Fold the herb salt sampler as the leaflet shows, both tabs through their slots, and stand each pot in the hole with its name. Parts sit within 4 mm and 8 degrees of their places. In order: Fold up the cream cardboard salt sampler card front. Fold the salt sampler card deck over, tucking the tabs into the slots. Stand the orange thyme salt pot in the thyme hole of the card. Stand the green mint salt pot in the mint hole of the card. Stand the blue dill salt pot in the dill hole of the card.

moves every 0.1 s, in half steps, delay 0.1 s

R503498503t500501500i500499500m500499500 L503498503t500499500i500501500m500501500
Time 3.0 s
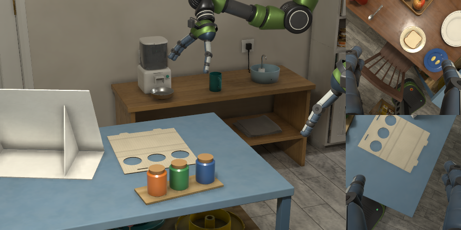C522 R511637715457585468426488566126t500425646i512574647m488574647e606608754 L580613504482595476419500559126t500575645i512426647m488426647e632586585

R501498507500502500500t500509500i500491500m500491500 L492500510t500491500i500509500m500509500
R499500514500508497500t500512500i500488500m500488500 L481504520500502503500t500488500i500512500m500512500
R496502528502516493500t500511499i500489499m500489499 L454510539500504503500t500489500i500511500m500511500
R494502544502526490500t500510499i500490499m500490499 L429518559500508506500t500489500i500511500m500511500
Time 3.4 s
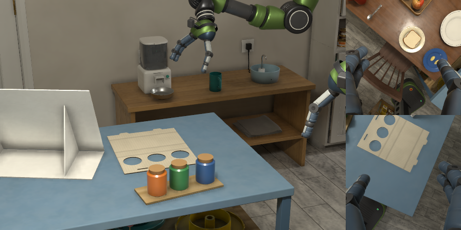C522 R511637716458585470428488569108t500437646i512562647m488562647e606608755 L577613506481595476420499560109t500564646i512438647m488438647e631587586

R492502559503532486500t500511500i500489500m500489500 L407524576501510507500t500489500i500511500m500511500
R493502566503538486500t500512500i500488500m500488500 L395528587501510507500t500489500i500511500m500511500
R494502571504540483500t500512500i500488500m500488500 L394530594502510509500t500489500i500511500m500511500
R497502571504542483500t500512500i500488500m500488500 L396530600502512509500t500489500i500511500m500511500
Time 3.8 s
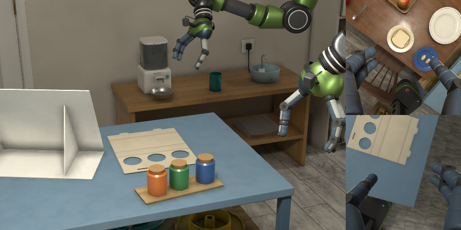C522 R510637724459589478440492580084t500449645i512550647m488550647e606608756 L563617517477595477423497564086t500552646i512449647m488449647e628590591

R498502569502542485500t500512500i500488500m500488500 L400530604502512509500t500489500i500511500m500511500
R501502567501542483500t500512500i500488500m500488500 L404528609502512509500t500489500i500511500m500511500
R504502567501542483500t500512500i500488500m500488500 L408528613504512510500t500489500i500511500m500511500
R505500565501542483500t500504500i500497500m500497500 L412528618505512509500t500492498i500507499m500507499
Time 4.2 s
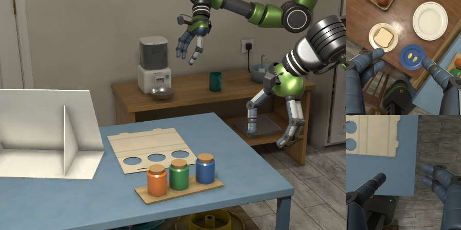C522 R510638735464593488460496591055t500463646i512535647m488535647e606608758 L547622534472594480427493568059t500538646i512462647m488462647e623595600

R505500565499542484500t500514497i500489498m500489498 L415526621505510509500t500497500i500503500m500503500
R507500561499540484500t500503500i500498500m500498500 L421526624505510509500t500492498i500506499m500506499
R507500553499534487500t500513497i500489498m500489498 L426524627505512509500t500483496i500514498m500514498
R507498540499526490500t500498501i500501501m500501501 L432524630507512507500t500495499i500504499m500504499
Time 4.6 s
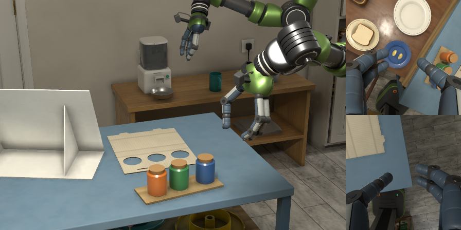C522 R511638747472596496483499599035t500474644i512527646m488527646e607608761 L532628556466593485433487573036t500526644i512473646m488473646e620600612

R504498526499518493500t500497501i500501501m500501501 L439524632507512507500t500506502i500496501m500496501
L444524635507512507500
L451524639507512507500
L455522641507512507500
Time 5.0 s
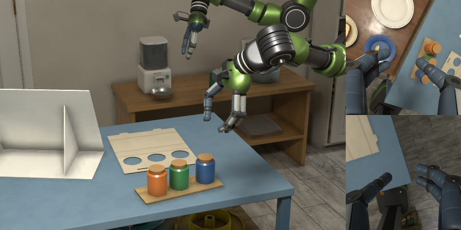C522 R511638750474597498491500600039t500472645i512527647m488527647e607608762 L522632577462592491438482576045t500531646i512469647m488469647e620604621

L462522643507512507500t500501500
L468520643510512508500
L475520645510512508500
L481518645511512506500
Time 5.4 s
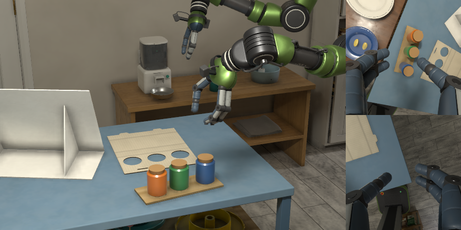C522 R511638750475597498491500600039t500472645i512527647m488527647e607608762 L517635597459591496443477579046t500532646i512469647m488469647e622607628

L488520647510512505500
L493518647510512505500
L499518647510514505500
L507516648511514506500
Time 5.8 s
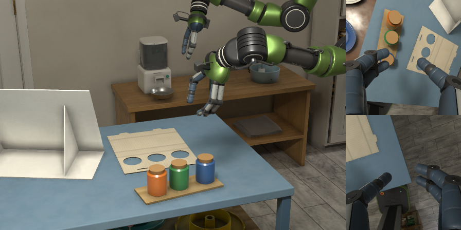C522 R511638750475597498491500600039t500472645i512527647m488527647e607608762 L515639624456590505450471582046t500532646i512469647m488469647e627610638

L513514648513514505500
L520512647513512505500
L527512646513512502500
L534512642513512502500
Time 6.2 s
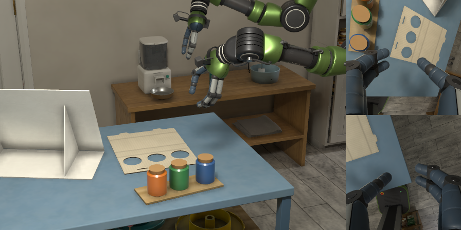C522 R511638750475597498491500600039t500472645i512527647m488527647e607608762 L517641645455589513456466583046t500532646i512469647m488469647e632612643

L542512641513514502500
L549510640513514502500
L555508637513514502500
L560506634514514501500
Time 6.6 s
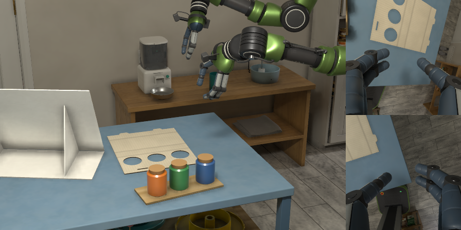C522 R511638750475597498491500600039t500472645i512527647m488527647e607608762 L523643668456587521462460583046t500532646i512469647m488469647e639614648

L569506632514514501500
L575504629516514499500
L581504624516514499500
L587502619514514498500
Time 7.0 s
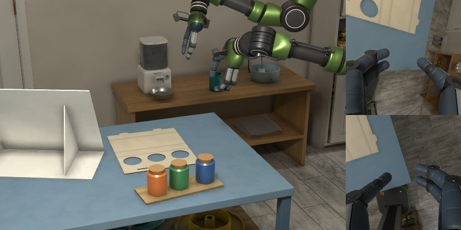C522 R511638750475597498491500600039t500472645i512527647m488527647e607608762 L534644689458585531468454583046t500532646i512469647m488469647e648615650

L594502615516516496500
L600500609516516496500
L606498604516516496500
L607496597514514495500
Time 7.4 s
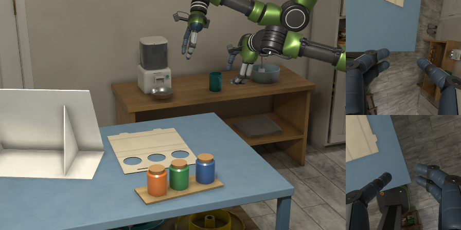C522 R511638750475597498491500600039t500472645i512527647m488527647e607608762 L549644708462583541474448581046t500532646i512469647m488469647e657615649

L597496582513514496500
L576496563510510496500
L551498541509508498500
L527498521
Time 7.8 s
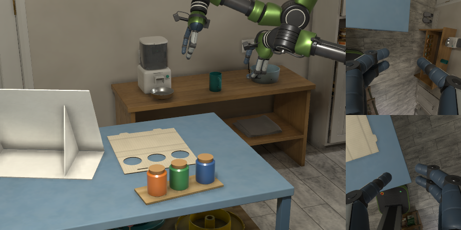C522 R511638750475597498491500600039t500472645i512527647m488527647e606608762 L565643722467581549478443580046t500532646i512469647m488469647e665615644

hold
hold
hold
hold
hold
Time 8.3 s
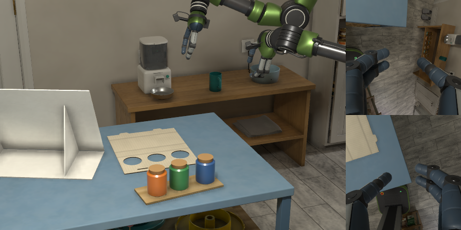C522 R511638750475597498491500600039t500472645i512527647m488527647e606608762 L566643723468581550479442579046t500532646i512469647m488469647e666615644

R504498499 L504498499
R506498500
L504498499
R504498499
R504498499
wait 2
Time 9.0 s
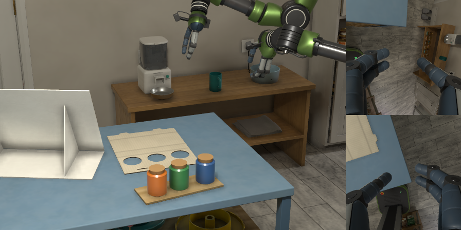C522 R511638750475597498491500600039t500472645i512527647m488527647e607608762 L566643723468581550479442579046t500532646i512469647m488469647e666615644

hold
B501496502
B502490506
B503483510
B504476513
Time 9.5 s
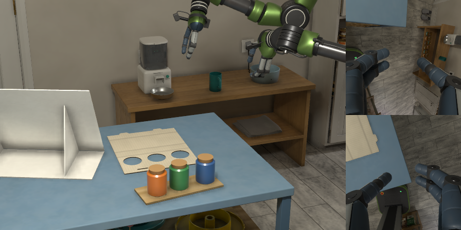C522 R510638750474597498490500599039t500472645i512527647m488527647e605608765 L566643723467580550478442579046t500532646i512469647m488469647e666615648

B505469517
B506463520
B507458523
B508453526
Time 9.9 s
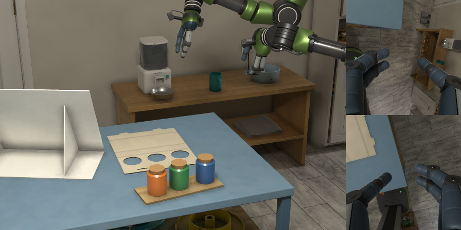C522 R505638755475597496485500599039t500472645i512527647m488527647e599608772 L561643731465580548474442578046t500532646i512469647m488469647e665615658

B510449529
B511445531
B511442533
B511439535
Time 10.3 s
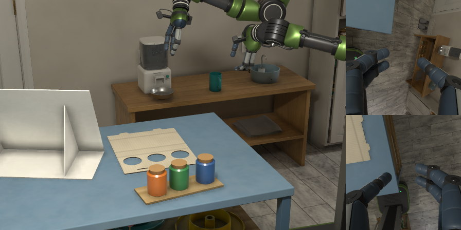C522 R493638763475597494476500597039t500472645i512527647m488527647e583608792 L551643744461580545467442575046t500532646i512469647m488469647e661615686

B512436536
B512435536
B513435536
B513435536
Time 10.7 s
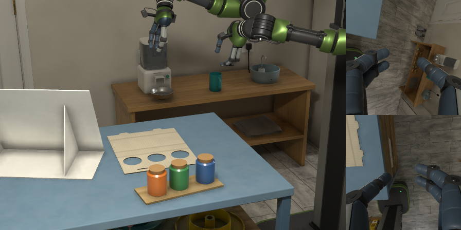C522 R480638770476597491466500594039t500472645i512527647m488527647e569608805 L540643757457580540460442571046t500532646i512469647m488469647e656615706

B512435536
B512437536
B512440535
B511443532
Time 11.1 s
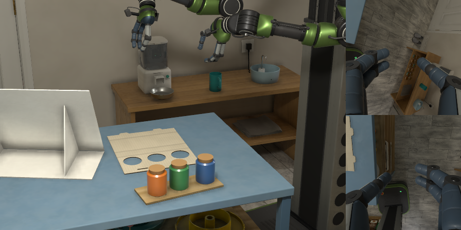C522 R463638776477597488455500589039t500472645i512527647m488527647e545608824 L524643771452581535451443566046t500532646i512469647m488469647e644615738

B510446530
B509450528
L504498499 B508455526
B507460522
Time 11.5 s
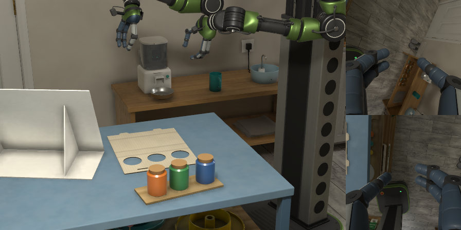C522 R451638780478597486448500585039t500472645i512527647m488527647e532608832 L513643779449581531446443561046t500532646i512469647m488469647e637615753

B506466519
L504498499500500500500 B505472516
B503478512
B502485508
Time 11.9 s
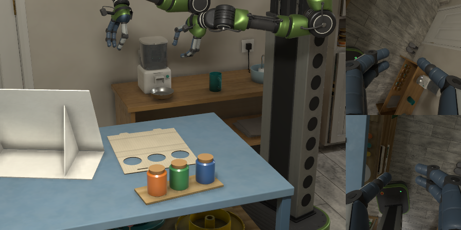C522 R443638781479597485443500582039t500472645i512527647m488527647e520608839 L504643785448581528442443558046t500532646i512469647m488469647e630615766

B501492505
B501496503
B501496507
B502493514
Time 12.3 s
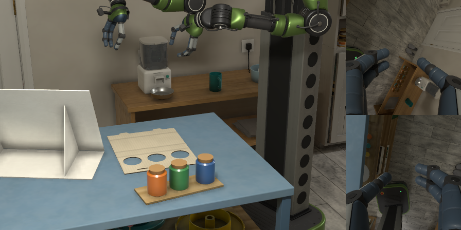C522 R440638782479597485441500581039t500472645i512527647m488527647e516608840 L501643786447581527441443557046t500532646i512469647m488469647e627615769

B504488523
B506483531
B507478538
B508474545
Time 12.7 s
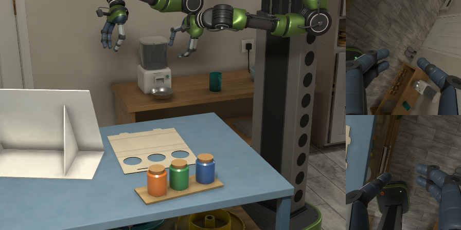C522 R440638773480597484436500577039t500472645i512527647m488527647e511608838 L500643782445580523438442553046t500532646i512469647m488469647e626615774

B509471553
B511468559
B512466564
B513463569
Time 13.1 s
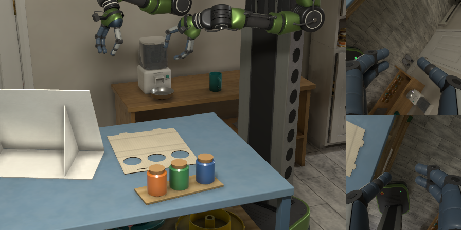C522 R438638757483597481425500566039t500472645i512527647m488527647e499608831 L496643775443581514430443543046t500532646i512469647m488469647e623615787

B514461573
B515458576
B516457579
B516456581
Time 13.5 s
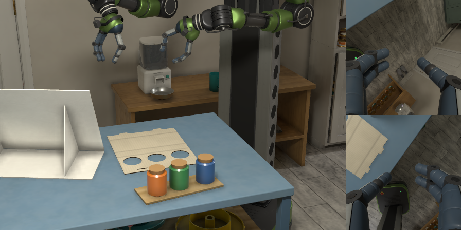C522 R441638733488597478412500548039t500472645i512527647m488527647e484608818 L494643763441581501422443526046t500532646i512469647m488469647e615615802

B516456582
B516456582
B516457581
B516457579
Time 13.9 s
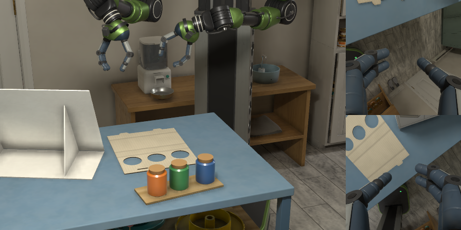C522 R452638704495597475402500522039t500472645i512527647m488527647e469608796 L495643748443581485418443504046t500532646i512469647m488469647e598615820

B515458577
B514460574
B513463570
B512465565
